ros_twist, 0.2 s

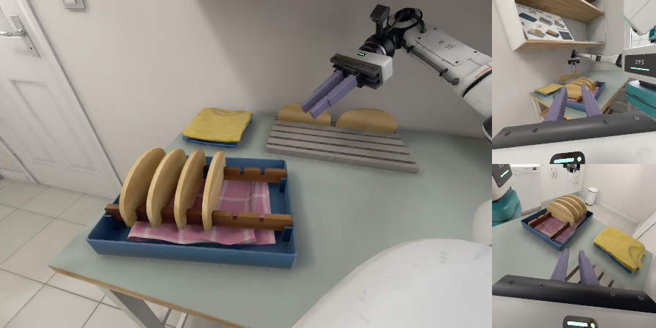R 418 -454 137, 20 78 -59, 97 -23 2, 23. L 492 178 179, -13 -99 -1, -99 13 0, 35. Base. Head -37 38. Camera 139 -52 333, 63 -47 -61, -60 -80 0

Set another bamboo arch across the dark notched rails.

right_twist: {linear: {x: 0.024, y: -0.244, z: -0.012}, angular: {x: -0.04, y: -0.01, z: -0.67}}
right_gripper: {position: 0.023}
left_twist: {linear: {x: 0.000, y: 0.000, z: 0.000}, angular: {x: 0.00, y: 0.00, z: 0.00}}
left_gripper: {position: 0.035}
cmd_vel: {linear: {x: 0.000, y: 0.000}, angular: {z: 0.00}}
head: {pan: 0.00, tilt: 0.00}
